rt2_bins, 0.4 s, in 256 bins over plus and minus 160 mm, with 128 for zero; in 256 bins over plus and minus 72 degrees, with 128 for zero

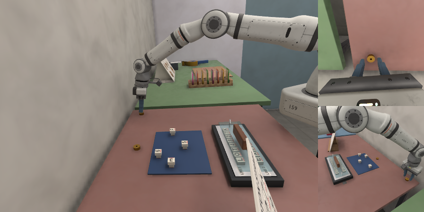R 629 -505 34, 14 -4 -99, 30 95 0, 38. Base. Camera 801 394 397, -27 -89 -37, -94 32 -9

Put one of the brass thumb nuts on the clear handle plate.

0 129 128 117 128 128 135 167 128 128 128
